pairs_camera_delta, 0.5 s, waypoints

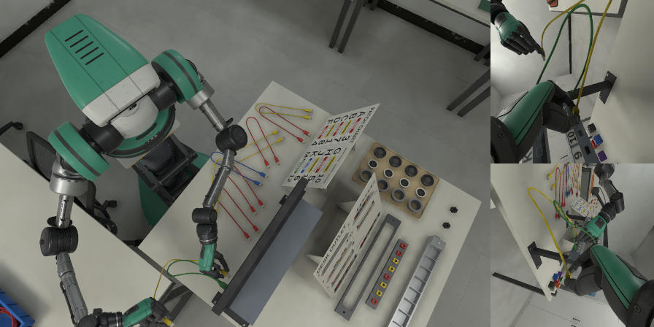R -249 489 972, 70 60 39, 52 -80 30, 3, tips 15 33 124, 16 58 126, 6 45 63, -10 43 56, -22 42 51. L -74 371 1055, 65 65 38, 62 -75 22, 3, tips 15 -33 124, 16 -58 125, 6 -45 62, -10 -43 56, -22 -42 51. Base. Camera 1310, 0 -36 -93

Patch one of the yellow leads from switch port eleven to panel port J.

R: position x=+0 y=+0 z=+0 rotation rx=+0.1 ry=+0.3 rz=+0.9 grip=-3 thumb thumb_x=+1 thumb_y=+8 thumb_z=-2 index index_x=+1 index_y=-9 index_z=-3 middle middle_x=+0 middle_y=+0 middle_z=+0 ring ring_x=+0 ring_y=+0 ring_z=+0 little little_x=+1 little_y=-1 little_z=+1 | L: position x=+9 y=+3 z=-3 rotation rx=-1.5 ry=-2.7 rz=-0.7 grip=-3 thumb thumb_x=+1 thumb_y=-9 thumb_z=-2 index index_x=+2 index_y=+10 index_z=-3 middle middle_x=+0 middle_y=+0 middle_z=+1 ring ring_x=+0 ring_y=+1 ring_z=+0 little little_x=+1 little_y=+1 little_z=+1 | base forward=+0 left=+0 turn_left=+0.0
